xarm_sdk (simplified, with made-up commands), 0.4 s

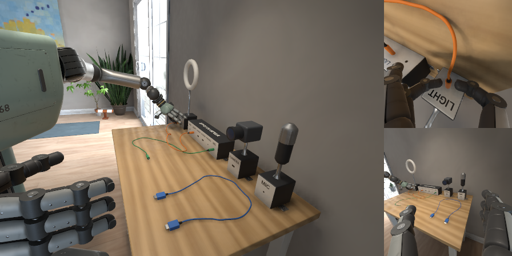R 420 -232 274, 56 82 -7, 83 -56 4, 126, tips 0 -75 145, 23 74 147, 0 74 147, -23 74 147. L 422 679 37, 69 -4 -72, -43 77 -46, 21, tips 0 21 129, 23 -89 139, 0 -17 131, -23 -88 140. Base. Camera 581 -414 426, -6 93 -35, 99 9 6
right.set_servo_cartesian([420.5, -232.5, 274.0, 153.2, -85.4, 82.4])
right.set_gripper_position(850)
right.move_thumb(0.0, -75.3, 145.1)
right.move_index(23.0, 73.6, 146.7)
right.move_middle(0.0, 73.6, 146.7)
right.move_ring(-23.0, 73.6, 146.7)
left.set_servo_cartesian([422.1, 679.4, 37.4, -147.5, 31.2, -132.4])
left.set_gripper_position(139)
left.move_thumb(0.0, 21.0, 129.1)
left.move_index(23.0, -89.2, 139.3)
left.move_middle(0.0, -17.4, 131.4)
left.move_ring(-23.0, -88.3, 139.9)
base.move(0.0, 0.0, 0.0)

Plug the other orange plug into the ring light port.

right.set_servo_cartesian([420.4, -232.5, 274.1, 152.2, -85.5, 83.3])
left.set_servo_cartesian([422.0, 678.0, 34.9, -147.4, 31.3, -132.4])
left.set_gripper_position(158)
left.move_thumb(0.0, 21.6, 129.1)
left.move_index(23.0, -102.1, 129.8)
left.move_middle(0.0, -19.4, 130.4)
left.move_ring(-23.0, -102.0, 129.7)
base.move(-0.1, 0.0, 0.0)
